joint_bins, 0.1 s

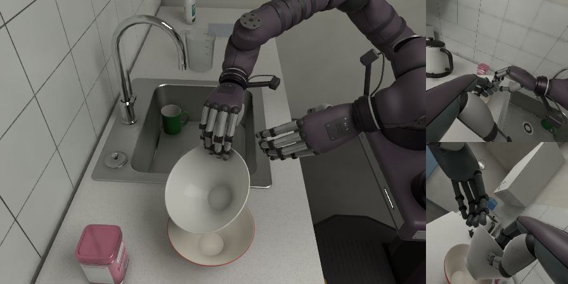R joints -9 46 29 70 33 36 -79, 648 206 383, 13 56 -82, 16 80 57, 0, tips 18 35 138, 20 50 141, 5 45 140, -13 43 136, -27 45 119. L joints 42 -21 47 127 26 15 33, 519 168 437, 39 -67 -63, -82 -57 10, 114, tips 15 24 137, 21 -109 141, 4 -109 141, -13 -110 136, -28 -111 118. Torso joints 525. Camera 654 709 870, 3 -74 -67, -100 -5 1

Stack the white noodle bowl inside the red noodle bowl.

129 130 129 130 131 125 123 0 128 128 128 128 128 128 128 128 128 128 128 128 128 128 128 128 128 128 128 128 128 128 255 128 128 128 128 128 128 128 128 128 128 128 128 128 128 128 128
